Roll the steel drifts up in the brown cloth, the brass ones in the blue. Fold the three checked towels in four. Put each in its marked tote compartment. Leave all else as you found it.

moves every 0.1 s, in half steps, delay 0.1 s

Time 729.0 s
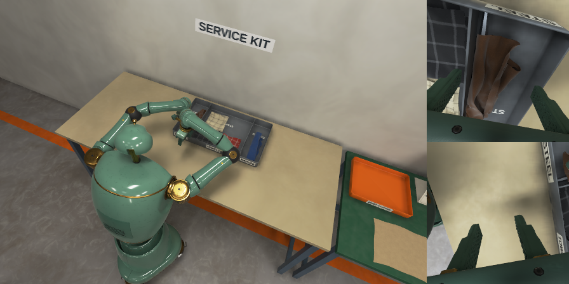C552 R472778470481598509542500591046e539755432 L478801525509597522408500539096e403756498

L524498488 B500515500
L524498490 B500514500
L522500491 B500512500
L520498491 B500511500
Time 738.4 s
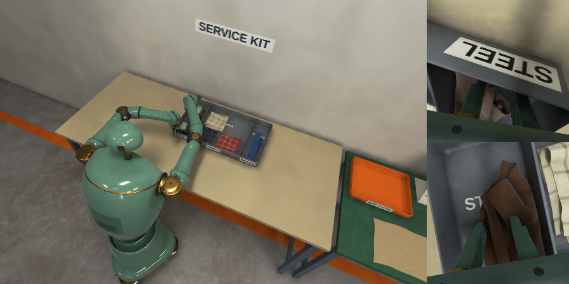C552 R491813558516591537592500461034e491772467 L472819520527592526409516538031e385766507

hold
L500500498
L500500498
L500500498500500500493
hold
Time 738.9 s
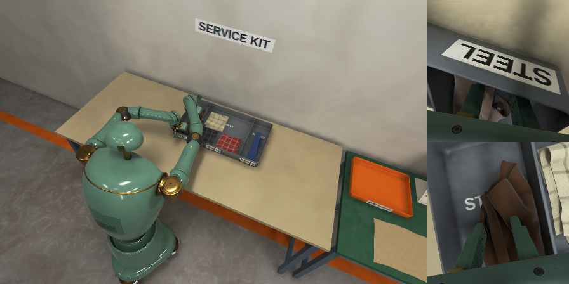C552 R491813558516591537592500461034e491772467 L472819520527593526409516538031e385767507

hold
hold
L500498500500500500494
hold
hold
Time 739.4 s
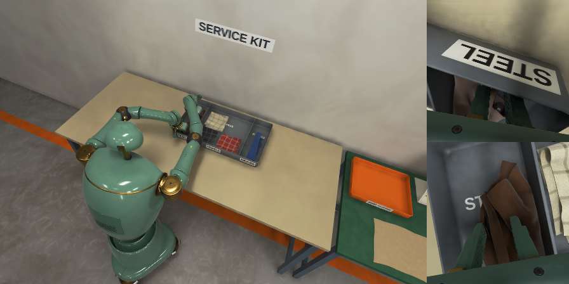C552 R491813558516591537592500461034e491772467 L472819520527593526409516538018e385767507

hold
L498500498500500500494
hold
hold
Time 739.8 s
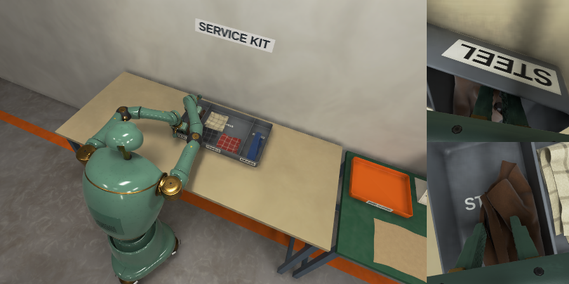C552 R491813558516591537592500461034e491772467 L472820520527593525409516538012e385767507

L500498500
L500498500500500500496
L500498498
L500500498500500500497
